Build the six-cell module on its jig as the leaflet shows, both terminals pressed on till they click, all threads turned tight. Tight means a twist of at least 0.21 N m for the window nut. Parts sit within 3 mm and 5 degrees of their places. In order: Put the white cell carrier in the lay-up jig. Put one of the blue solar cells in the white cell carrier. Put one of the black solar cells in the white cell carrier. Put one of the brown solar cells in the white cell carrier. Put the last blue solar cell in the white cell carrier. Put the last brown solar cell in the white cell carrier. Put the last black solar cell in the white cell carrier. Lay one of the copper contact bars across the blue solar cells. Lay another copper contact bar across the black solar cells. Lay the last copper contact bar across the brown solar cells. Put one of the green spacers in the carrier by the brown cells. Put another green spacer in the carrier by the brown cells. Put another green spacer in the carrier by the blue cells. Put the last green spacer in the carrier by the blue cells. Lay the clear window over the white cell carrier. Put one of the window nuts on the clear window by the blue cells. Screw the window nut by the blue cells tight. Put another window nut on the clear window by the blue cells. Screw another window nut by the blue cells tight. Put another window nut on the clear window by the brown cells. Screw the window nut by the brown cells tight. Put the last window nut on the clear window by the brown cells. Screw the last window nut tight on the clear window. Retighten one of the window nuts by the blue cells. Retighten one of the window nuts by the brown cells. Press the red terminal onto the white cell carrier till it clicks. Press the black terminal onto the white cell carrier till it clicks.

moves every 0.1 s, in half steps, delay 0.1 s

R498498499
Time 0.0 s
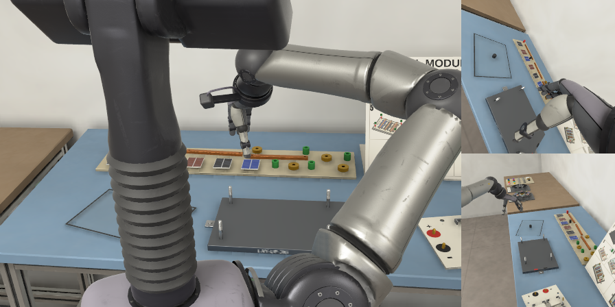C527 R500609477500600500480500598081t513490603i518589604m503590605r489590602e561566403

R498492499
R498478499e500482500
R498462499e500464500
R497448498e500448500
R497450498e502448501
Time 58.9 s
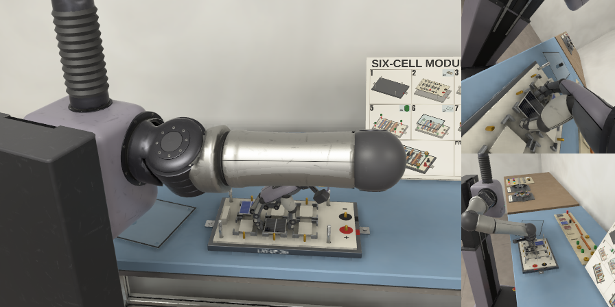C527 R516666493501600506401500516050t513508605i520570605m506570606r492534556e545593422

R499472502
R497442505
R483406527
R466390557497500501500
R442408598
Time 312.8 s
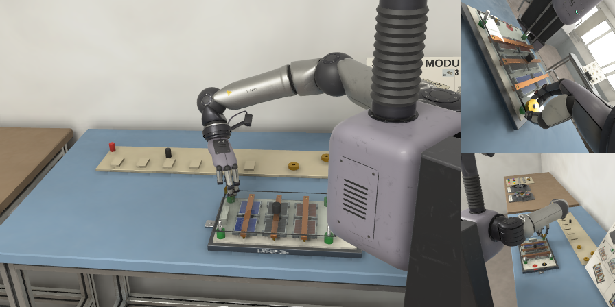C527 R493661523501600496518496402020t512523604i520555605m506555605r492535547e552596525

R499498497500518500500t504523491r500501499
R501498496500518500500
R501498496500518500500
R501498496500518500500t505525491i498488496m499488495
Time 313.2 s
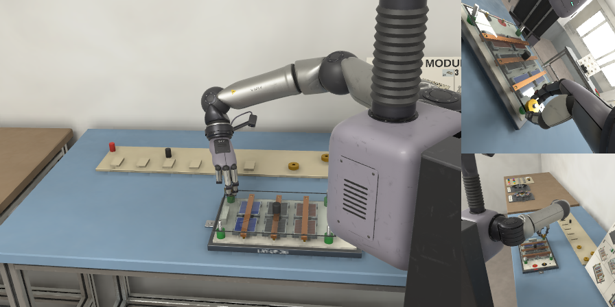C527 R492661523500600496508496400019t511523604i520555605m506555605r492536546e554596526

R501498496500516500500t506523492m499489496
R501498496500516500500t506525491i498488496
R501498496501516498500t507528488i497486495m499488495
R501498496500518500500t508531486i497485494m499486494
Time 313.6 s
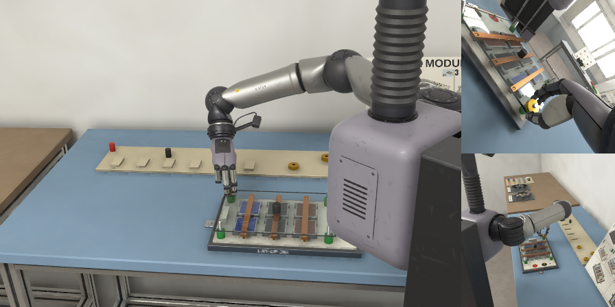C527 R492661523500600496499496400019t510523604i520555605m505554604r492536546e556596527

R501498496500518500500
R501498496500518500500m499487494
R501498496500518500500
R501498496500518500500
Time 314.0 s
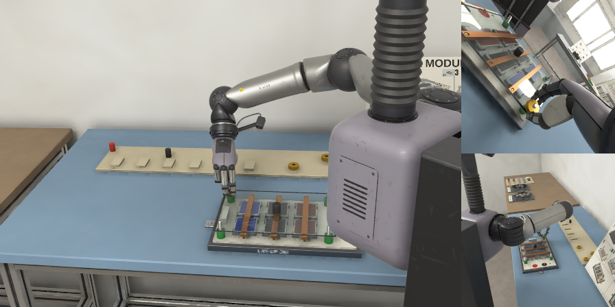C527 R492661523500600496490496401018t509524604i520554605m505554604r492536546e559595528

R501498496500516500500
Rt511531486
hold
hold
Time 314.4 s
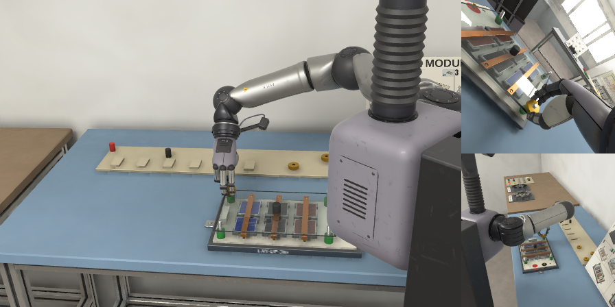C527 R493661523500600496484496401018t508524604i520554605m505554604r492536546e560595528

Rt513531486
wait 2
Rt507517495i499492498m500493498
Rt499500500i500499500m500500501
Rt500499500i500501500m500502500
Rt500498500i500503500m500503500
Rt501498500i500504500m500504500
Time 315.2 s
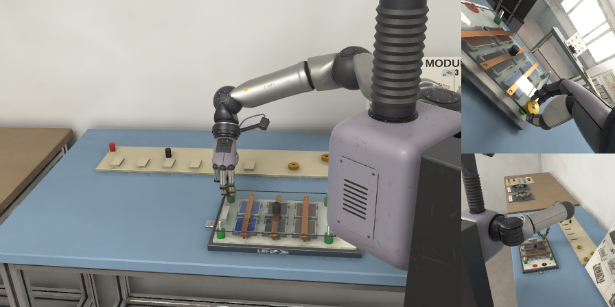C527 R493661522499600496483496401022t507521604i520556605m505555605r492536546e561595528

Rt502494500i500506500m500506500r500499502
Rt504495500r500499504
Rt504497500r500499504
Rm501502500r500499505
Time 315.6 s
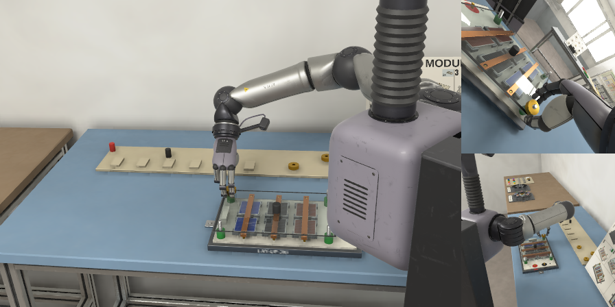C527 R493661522500600496483496402033t511516604i520561605m505561605r492535550e561595528

Rr500499504
Rt501501500r500499504
hold
R500498500
hold
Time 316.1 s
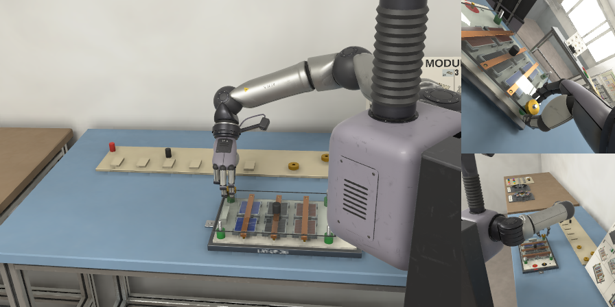C527 R493661522500600496483496402033t512516604i520561605m506562605r492534555e561595528

hold
hold
hold
R499474497
R503450499502496501500
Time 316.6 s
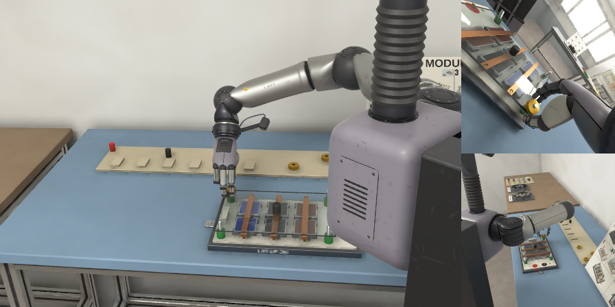C527 R493661523500600496483496402033t512517604i520561605m506562605r492534555e561595528

R515426513502480501500
R533418530502460501500
R552436551501436498500
R568462567501418498500
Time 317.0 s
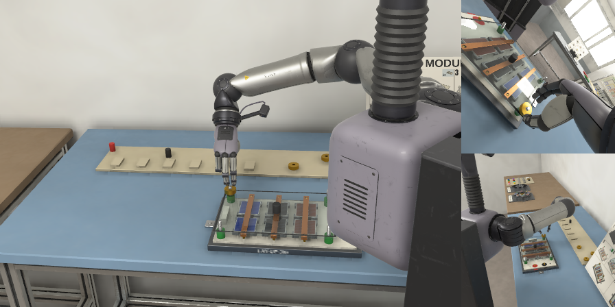C527 R497649527499600497500497400033t513517604i520561605m506562605r492534555e561590528

R577484575501406498500
R581494580501402498500
R581498580501400498500
R581498580501400498500e493484495
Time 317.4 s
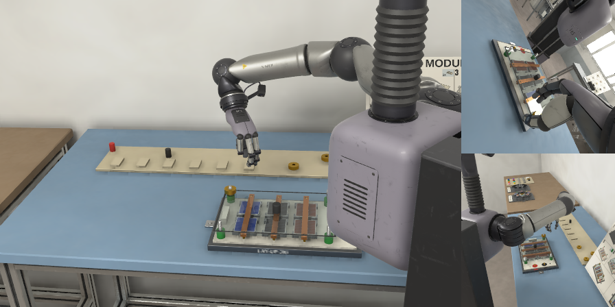C527 R507647537500600498542498409033t513517604i520561605m506562605r492534555e559590527

R582498579501398498500e501466496
R582498581501398498500e507448493
R583498580501398498500e516436491
R583502580501400498500e529444496
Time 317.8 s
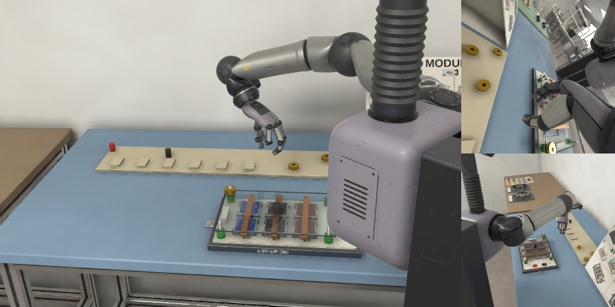C527 R520647550501600499583498444033t513517604i520561605m506562605r492534555e559583527

R576528572501410498500
R564556562501424498500
R543576540500450500500
R521576519500472500500
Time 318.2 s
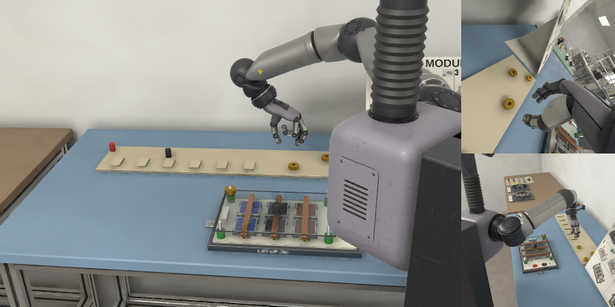C527 R531652561502600500599498487033t513517604i520561605m506562605r492534555e564581527

R508556506
hold
hold
hold
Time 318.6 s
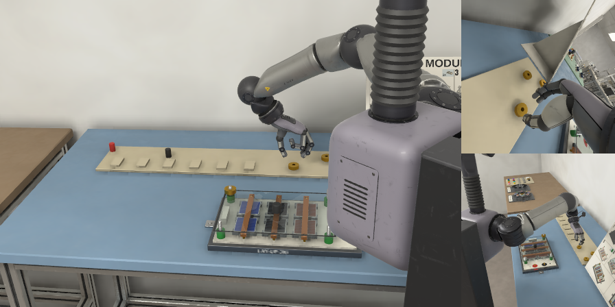C527 R533661563502600500600498495033t513517604i520561605m506562605r492534555e564584528

R499498497
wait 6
R498508499
R498520499
R500532500
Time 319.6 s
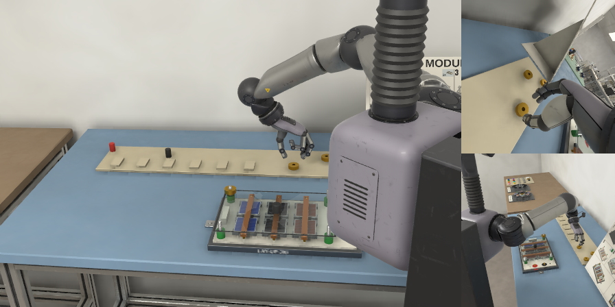C527 R533662563502600500600498495033t513517604i520561605m506562605r492534555e564585528

R500536500503500499500
R500532500
R498524499
R499514497
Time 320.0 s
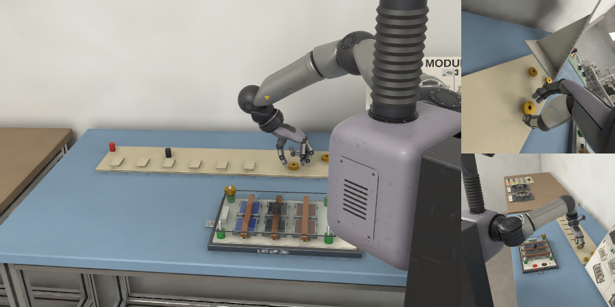C527 R533667564502600500600498495033t513517604i520561605m506562605r492534555e562588528

R499506497500500500500
hold
hold
hold
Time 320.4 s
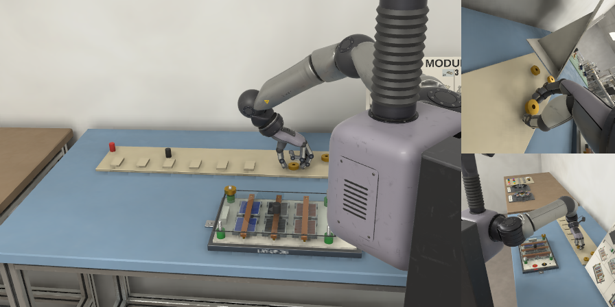C527 R533669564502600500600498495033t513517604i520561605m506562605r492534555e562588528

Rt500504500i500496500m500496500
hold
Rm500496500
Rt500503500i500496500m500496500
Rm500496500
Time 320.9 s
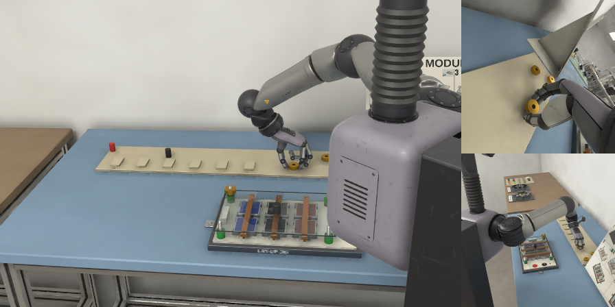C527 R533669564502600500600498495025t513520604i520557605m506557605r492534555e562588528

Rt500503500i500496500m500496500
Rt500501500i499500500m500499500
Rt500505499i499499500m500498499r500500499
Rt501510498i499497499m500497498r500500497
Rt501511498i500496499m499496498
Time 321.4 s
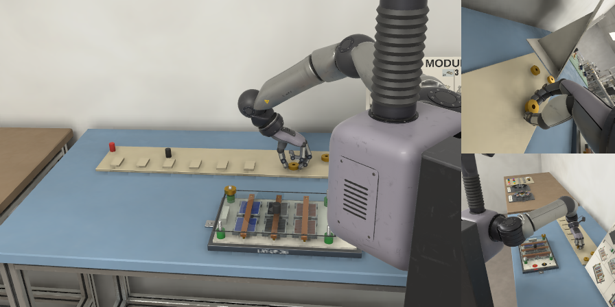C527 R533669564502600500600498495022t513522604i520556605m506556605r492534554e562588528

Rt501511498i500494499m499494499
Rr500500498
Rm500494498r500500498
Rt500510497r500500498
hold
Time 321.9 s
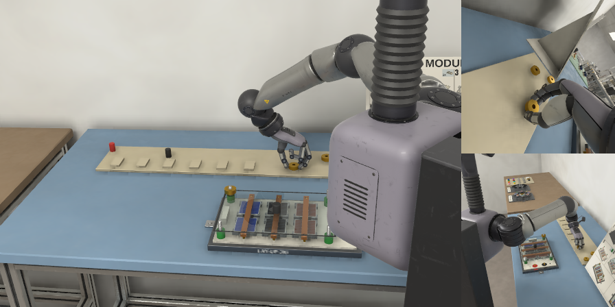C527 R533669564502600500600498495020t513522604i520555605m505556605r492534551e562588528

Rr500501498
hold
R499486497
R499466497r500501498
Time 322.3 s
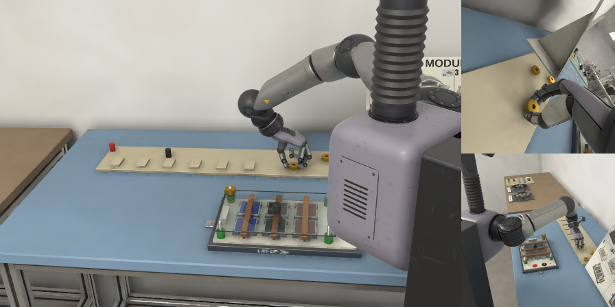C527 R533669564502600500600498495020t513522604i520555605m505556605r492535549e562588528

R499434494500498500500
R495402489500492500500
R487388474500476500500
R473398452500452500500
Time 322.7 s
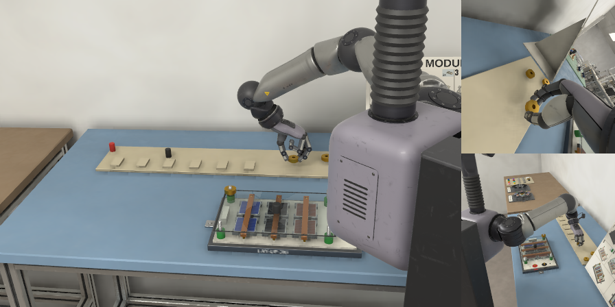C527 R532659563502600500600498497020t512522604i520555605m505556605r492536547e565581527

R460426431500432500500
R452458418501418498500
R451480413501412498500
R449492411498410499500
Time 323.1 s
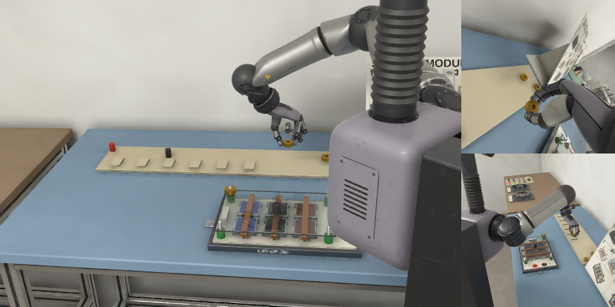C527 R526648554502600501595498532020t512522604i520555605m505556605r492536547e567571525

R449496411498410499500
R448498410498410499500
R448498410500410500500
R448498410500410500500
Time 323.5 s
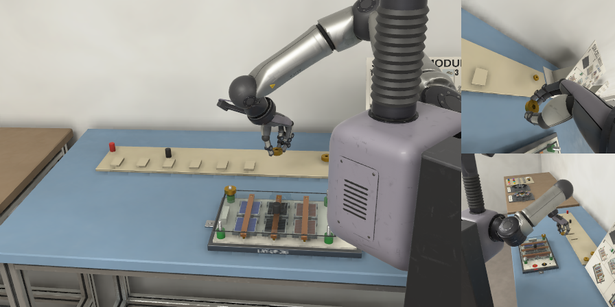C527 R519647540502600502568498573020t512522604i520555605m505556605r492536547e566566522

R448498410500410500500
R448498410497410501500
R448498410498410499500
R449500411498410499500
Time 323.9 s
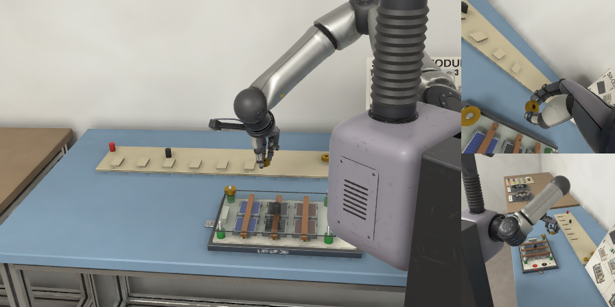C527 R510647527501600502526498596020t512522604i520555605m505556605r492536547e564562520

R449498411500410500500
R449500411499408502500
R449498411499408502500e493496495
R448500410499408502500e492500497
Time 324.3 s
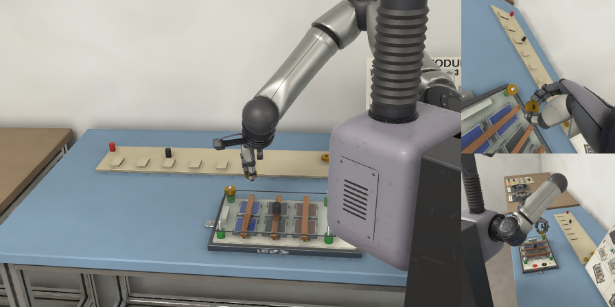C527 R501647512500600502471498596020t512522604i520555605m505556605r492536547e562560518

R449500411500410500500e490502498
R448500410500410500500
R450498414500412500500
R450498417500414500500
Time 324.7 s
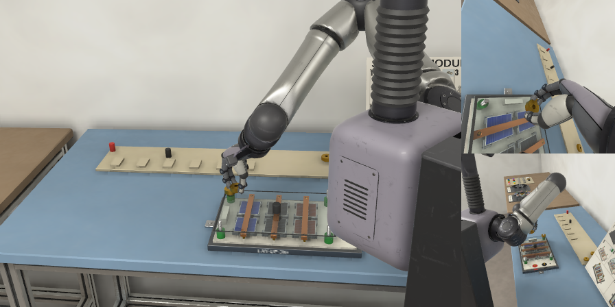C527 R494648500499600502434498575020t512522604i520555605m505556605r492536547e560561517

R459506430500426500500
R469522447500446500500
R481530467497466501500
R490524483
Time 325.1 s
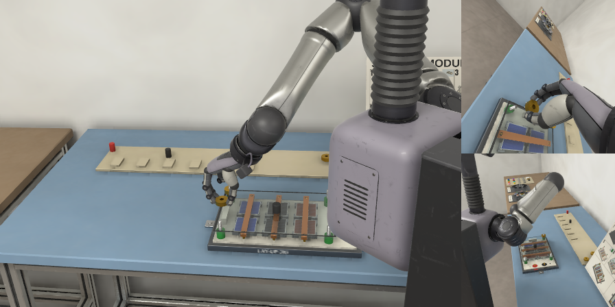C527 R488649489499600502411498545020t512522604i520555605m505556605r492536547e557562517

hold
hold
hold
hold
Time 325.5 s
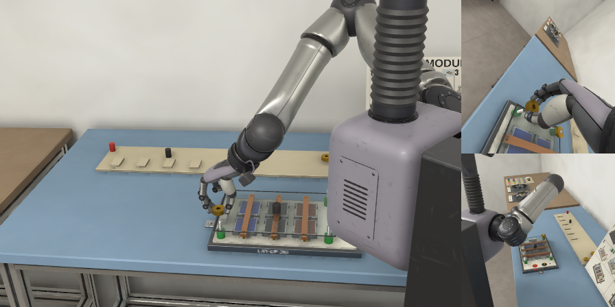C527 R487652488499600500409499541020t512522604i520555605m505556605r492536547e556563517

hold
Ri498495498r500501500
hold
hold
hold
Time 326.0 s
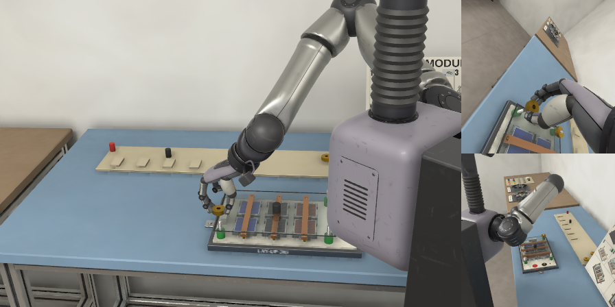C527 R487652488499600500409499541021t512522604i519555605m505555605r492536547e556563517

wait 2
R502512497503500499500
R502524497
R502526497
R499520497
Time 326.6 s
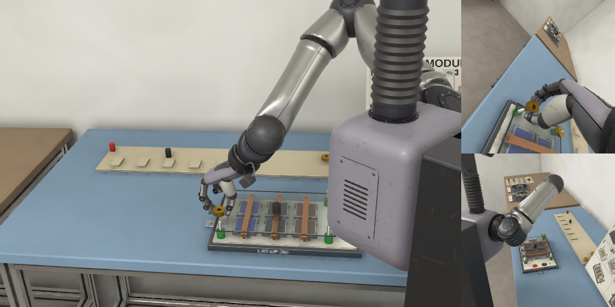C527 R487654488499600501409498541021t512522604i519555605m505555605r492536547e555565517

R498512499
R499512497
R501514498e497518508
R501516498e494520508
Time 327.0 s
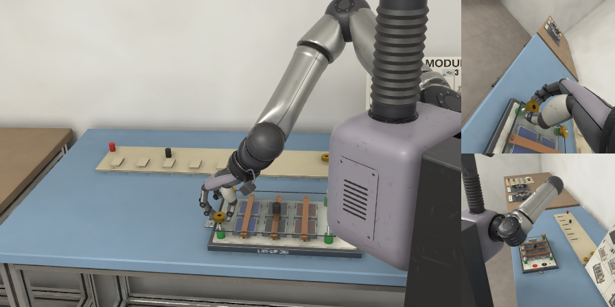C527 R487656488499600501409498541021t512522604i519555605m505555605r492536547e554566518

R500516500
R498514499
R498510499
R499506497
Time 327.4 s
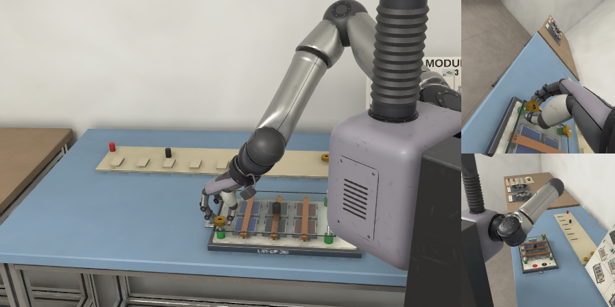C527 R487659488499600501409498541021t512522604i519555605m505555605r492536547e553569519

hold
hold
hold
R501500498500516500500t501516496i500492498m500493498
R500500500500536500500t502520494i499490497m500491497
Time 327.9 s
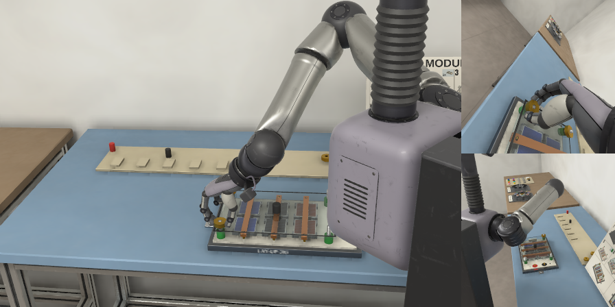C527 R487659488499600501410498544020t512523604i520554605m505556605r492536547e552569519

R498500499500576500500m500490496
R497502501500614500500t502520494m500489496
R497502501502640501500
R497500501502654501500e409546449
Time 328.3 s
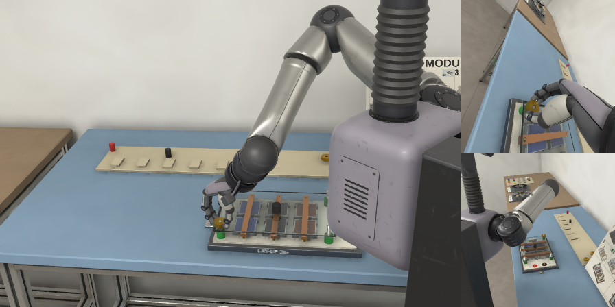C527 R487659488499600501440499580019t512522604i520553605m506555605r492537547e543571514

R500500500503658499500
R500500500501658498500
R502502501501658498500
R503502499501658498500t504522493m499491497e451540461
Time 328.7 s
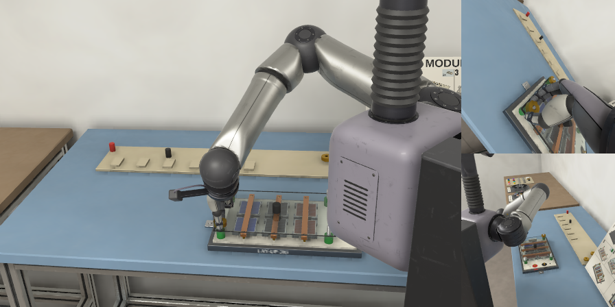C527 R487659488501600502521498598019t511522604i519553605m506555605r492536547e531580507

R503500499500660500500
R501500498500660500500
R501500498500660500500
R503500499500658500500
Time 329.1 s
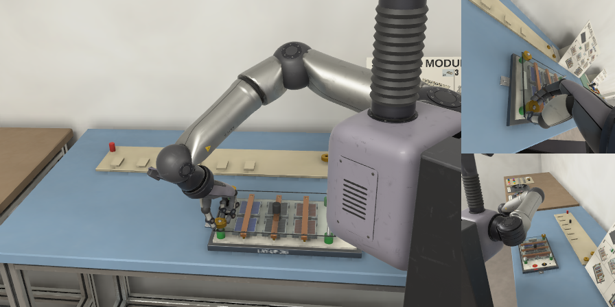C527 R487659488502600500588498548019t512523604i520554605m505555605r492537547e527586504

R503502499500658500500
R501502498500660500500
R501500498500660500500
R501500498500660500500
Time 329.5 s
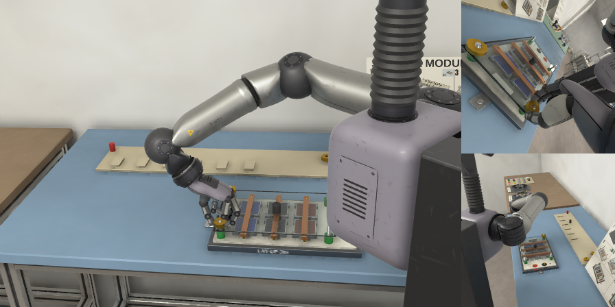C527 R487659488501600499594499466019t512523604i520554605m505555605r492537547e530591510

R501500498500660500500
R501500498500660500500
R501500498498660499500
R501500498499660502500t503521493m500490496
